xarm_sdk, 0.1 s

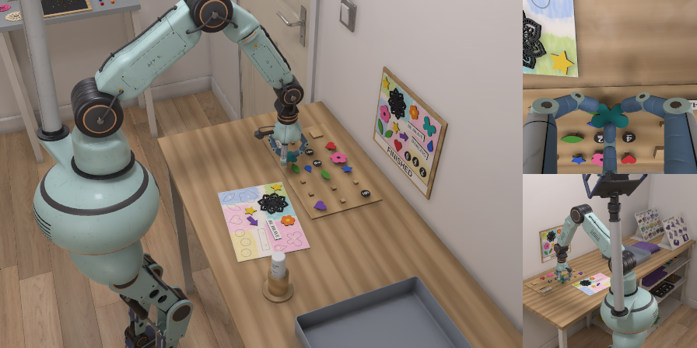R 476 -173 845, 0 0 -100, 77 64 1, 34, tips 0 -25 132, 22 13 132, -22 12 132. Base. Camera -451 -1208 1968, 47 59 -65, 78 -63 -1
arm.set_servo_cartesian([476.4, -172.6, 844.7, 179.7, 0.0, 129.7])
arm.set_gripper_position(203)
arm.move_thumb(0.0, -24.7, 132.3)
arm.move_index(21.6, 12.8, 131.8)
arm.move_middle(-21.7, 12.5, 131.6)
base.move(0.0, 0.0, 0.0)

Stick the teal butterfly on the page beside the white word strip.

arm.set_servo_cartesian([446.5, -212.7, 849.7, 179.7, 0.0, 126.7])
arm.set_gripper_position(179)
arm.move_thumb(0.0, -22.3, 131.0)
arm.move_index(19.8, 11.6, 130.9)
arm.move_middle(-19.6, 11.0, 130.7)
base.move(-0.3, -0.1, 0.0)
